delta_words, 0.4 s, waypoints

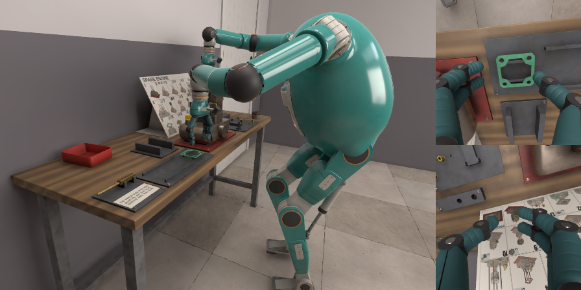R -45 150 1399, 0 100 -1, -59 -1 -80, 25, tips 0 -22 145, 12 20 147, -12 20 146. L -58 306 940, 0 100 0, -55 0 -84, 67, tips 0 42 146, 12 -41 146, -12 -41 147. Base. Camera 1063, 1 33 94, 100 -4 0

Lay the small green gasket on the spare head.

R right 1 down 1 close 1i500499500m500500500 L right 0 open 1t500499500i500500500m500500500 B545455561
